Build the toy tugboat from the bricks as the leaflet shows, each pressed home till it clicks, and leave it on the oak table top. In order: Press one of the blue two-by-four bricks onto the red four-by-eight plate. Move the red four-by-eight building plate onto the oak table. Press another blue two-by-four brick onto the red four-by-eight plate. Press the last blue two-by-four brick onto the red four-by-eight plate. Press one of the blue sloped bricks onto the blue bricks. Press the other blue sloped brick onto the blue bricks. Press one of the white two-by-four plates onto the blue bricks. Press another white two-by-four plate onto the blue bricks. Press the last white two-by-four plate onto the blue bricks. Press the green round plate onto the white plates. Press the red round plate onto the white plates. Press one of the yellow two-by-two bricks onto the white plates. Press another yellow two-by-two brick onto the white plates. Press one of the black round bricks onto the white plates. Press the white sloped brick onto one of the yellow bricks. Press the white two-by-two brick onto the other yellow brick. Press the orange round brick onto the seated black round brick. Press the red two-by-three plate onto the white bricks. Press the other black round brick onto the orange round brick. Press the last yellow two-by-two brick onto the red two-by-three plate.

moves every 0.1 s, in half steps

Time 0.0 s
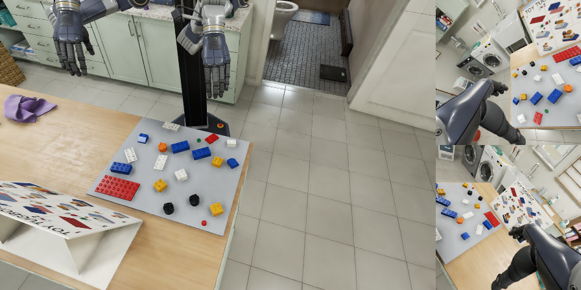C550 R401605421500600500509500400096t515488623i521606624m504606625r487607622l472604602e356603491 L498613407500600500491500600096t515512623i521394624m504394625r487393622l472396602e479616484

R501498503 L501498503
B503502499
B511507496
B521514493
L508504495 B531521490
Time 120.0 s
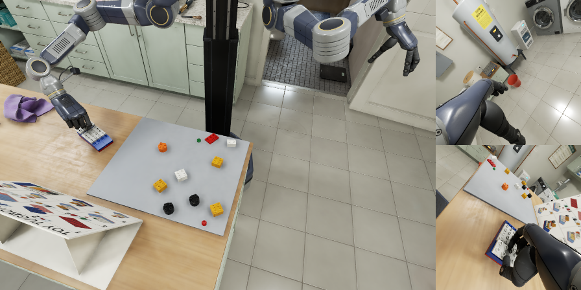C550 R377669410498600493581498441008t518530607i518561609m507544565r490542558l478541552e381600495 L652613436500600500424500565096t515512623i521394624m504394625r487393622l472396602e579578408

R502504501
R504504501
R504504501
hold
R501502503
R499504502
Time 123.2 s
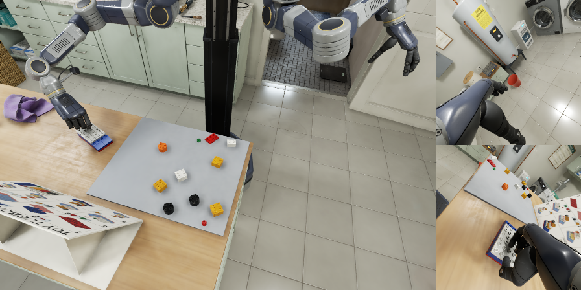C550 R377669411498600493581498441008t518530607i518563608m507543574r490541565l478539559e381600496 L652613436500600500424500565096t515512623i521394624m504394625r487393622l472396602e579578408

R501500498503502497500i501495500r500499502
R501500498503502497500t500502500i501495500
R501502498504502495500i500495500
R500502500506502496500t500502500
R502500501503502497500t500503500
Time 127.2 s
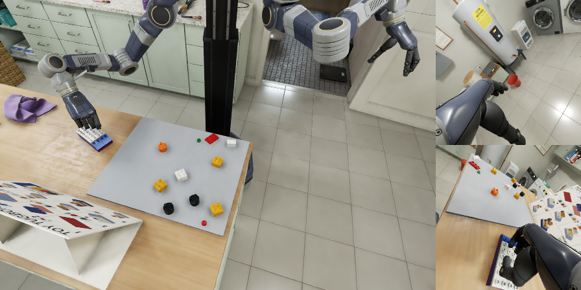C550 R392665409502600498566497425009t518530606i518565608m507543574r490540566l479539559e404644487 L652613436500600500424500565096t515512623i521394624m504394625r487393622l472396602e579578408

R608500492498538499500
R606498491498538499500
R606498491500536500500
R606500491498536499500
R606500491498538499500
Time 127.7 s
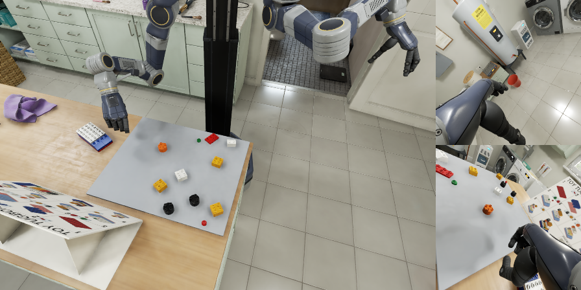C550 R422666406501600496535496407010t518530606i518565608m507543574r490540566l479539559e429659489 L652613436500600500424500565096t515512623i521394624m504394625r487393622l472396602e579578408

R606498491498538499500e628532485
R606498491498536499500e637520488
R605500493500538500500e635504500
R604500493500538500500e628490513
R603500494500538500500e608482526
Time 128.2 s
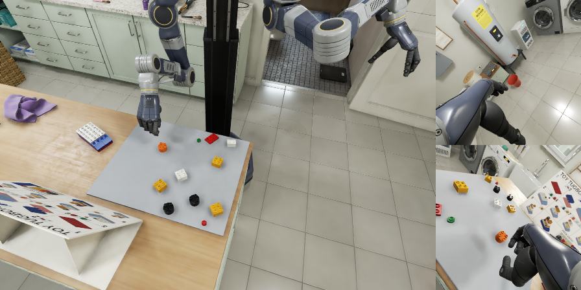C550 R452665404500600495500495400010t518530606i518565608m507543574r490540566l479539559e465663489 L653613436500600500424500565096t515512623i521394624m504394625r487393622l472396602e579578408

R603500494500538500500e586476533
R603502494499536502500e584470532
R601502494499536502500e582466527
R595500492499536502500e570466518
R585504492497532501500
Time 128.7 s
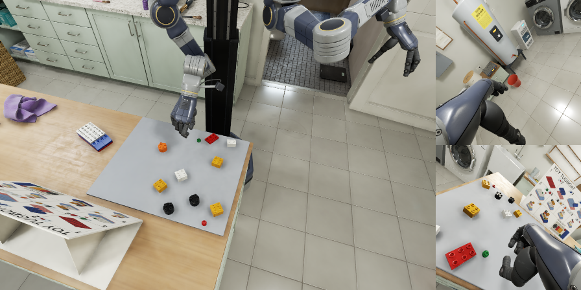C550 R480666402498600495466494406010t518530606i518565608m507543574r490540566l479539559e488655497 L653613436500600500424500565096t515512623i521394624m504394625r487393622l472396602e579578408

R557518496498522499500
R530532501500512500500
R510524502500506500500
hold
hold
R497500501
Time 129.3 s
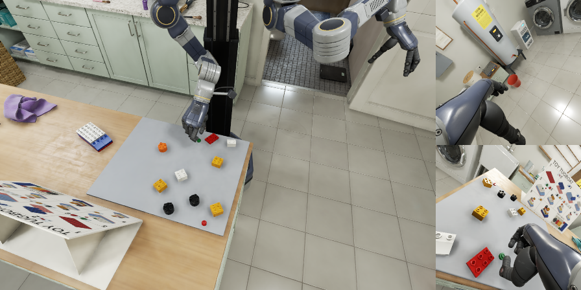C550 R487670401497600495458494409010t518530606i518565608m507543574r490540566l479539559e491652500 L652613436500600500424500565096t515512623i521394624m504394625r487393622l472396602e579578408

R497502501
R499512502
R499522502
R497526503
R497526503
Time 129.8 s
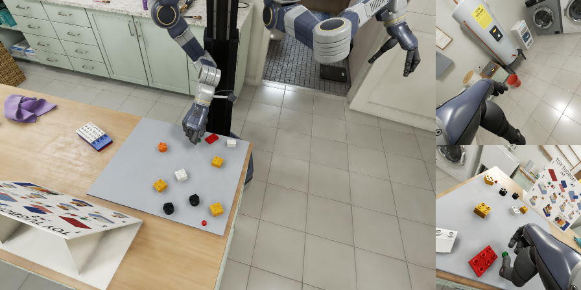C550 R487675401497600495458494409010t518530606i518565608m507543574r490540566l479539559e489653501 L653613436500600500424500565096t515512623i521394624m504394625r487393622l472396602e579578408

R499520502
R499510502
hold
hold
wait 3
R497500503
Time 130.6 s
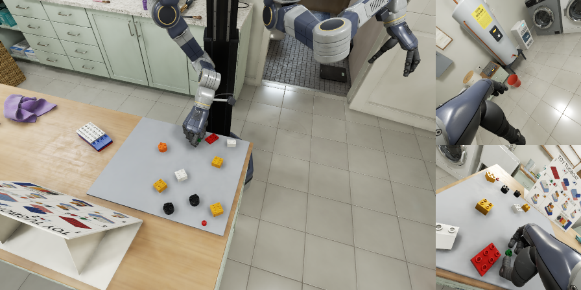C550 R487677401497600495458494409010t518530606i518565608m507543574r490540566l479539559e487654501 L653613436500600500424500565096t515512623i521394624m504394625r487393622l472396602e579578408

hold
hold
hold
Re473516487
Re447530477
R497500501e440530473
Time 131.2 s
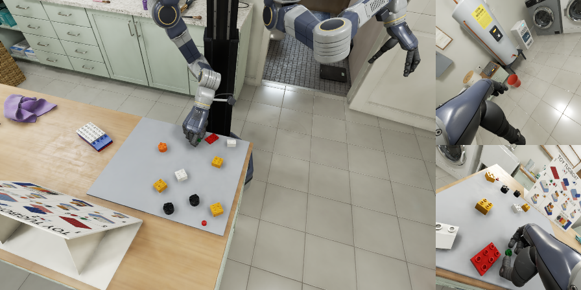C550 R487677401497600494458494409010t518530606i518565608m507543574r490540566l479539559e481657499 L653614436500600500424500565096t515512623i521394624m504394625r487393622l472396602e579578408

Re443526470
Re447520471
Re453516471
Re459512473
Rt500503501i500496500e467508479
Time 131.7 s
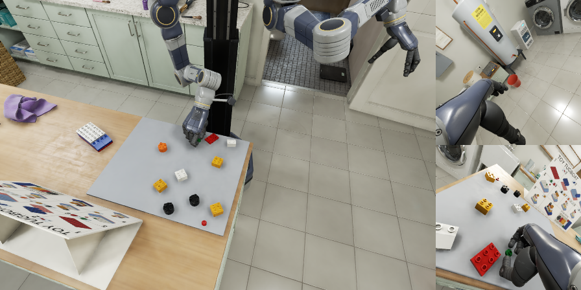C550 R487678401497600495458494409009t518530606i518565608m507543574r490540566l479539559e467663491 L653614436500600500424500565096t515512623i521394624m504394625r487393622l472396602e579578408

Rt500505501i501495500
Rt500504500i501495500
Ri501495500
Rt500498499i500498499
Rt500499499i500498498m500500498r500500498l500500498
Rt500501499i500497498m500500497r500500497
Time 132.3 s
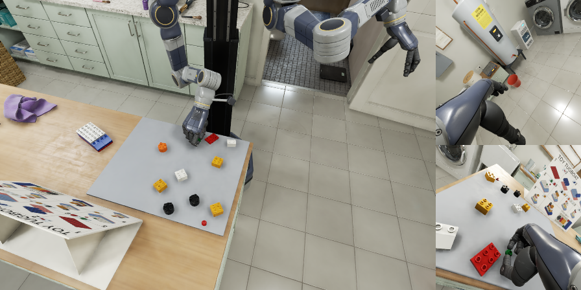C550 R487678401497600495458494409005t517532606i518559608m507543574r490540566l479539559e465663490 L653614436500600500424500565096t515512623i521394624m504394625r487393622l472396602e579578408

Rt500503499m500500497l500500497
Ri500498500m500500497r500500497
Rm500500497r500501498l500501498
hold
Rr500501499
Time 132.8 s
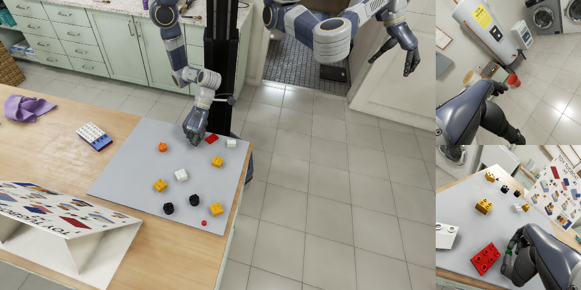C550 R487677401497600495458494409003t517533606i518559608m507543569r490541561l478540555e465663490 L653613436500600500424500565096t515512623i521394624m504394625r487393622l472396602e579578408

hold
hold
hold
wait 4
R497484501
R494466504500502500500
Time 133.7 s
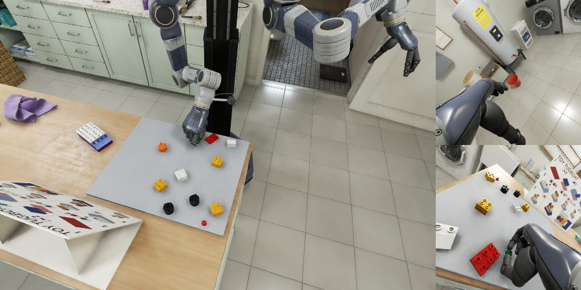C550 R486676401497600495458494409003t517533606i518560608m507543569r490541561l478540555e466663490 L653613436500600500424500565096t515512623i521394624m504394625r487393622l472396602e579578408

R479456516500510500500e522496498
R455456528500518500500e501500498
R429472535500528500500e468506499
R411492537500534500500e431510495
R401498530500536500500
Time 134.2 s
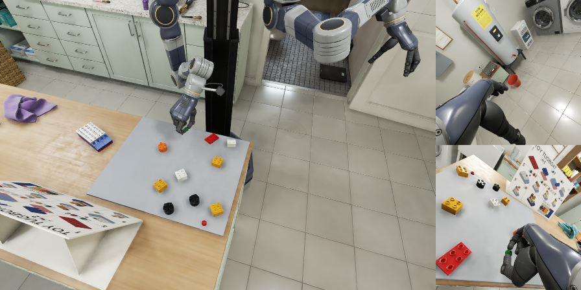C550 R472668408496600495441494420003t517533606i518560608m507543568r490541561l478540555e461663489 L653614436500600500424500565096t515512623i521394624m504394625r487393622l472396602e579578408

R395500522500536500500e405502481
R394500515500534500500e414498484
R391500510502534501500e445496498
R392500501502532501500e489498506
R393502495500530500500e507500503
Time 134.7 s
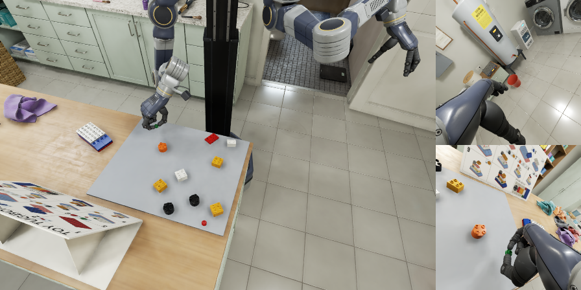C550 R443668410495600497418494443003t517533606i518560608m507543568r490541561l478540555e443663487 L652613436500600500424500565096t515512623i521394624m504394625r487393622l472396602e579578408

R394502491500530500500e479498488
R394500485499528502500e442490471
R395498477499526502500e429484466
R394498474500526500500e432480465
R397498473500526500500e436476465
